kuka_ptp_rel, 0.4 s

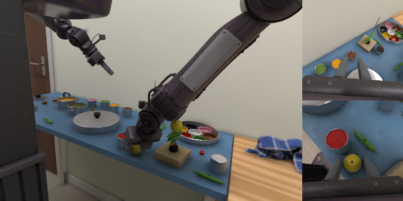R joints 37 57 -124 104 19 -15 40, 223 -146 844, 29 49 -82, 86 -51 0, 54. L joints 7 82 -56 135 -3 -31 65, 386 181 1067, 60 -34 -72, -50 -87 0, 25. Torso joints 944. Base. Camera -233 -510 1188, 79 55 -27, 59 -81 7

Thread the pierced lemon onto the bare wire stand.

R: PTP_REL {A1 -0.05, A2 0.01, A3 0.02, A4 0.02, A5 -0.01, A6 0.01, A7 0.02}
R: GRIP(37.6)
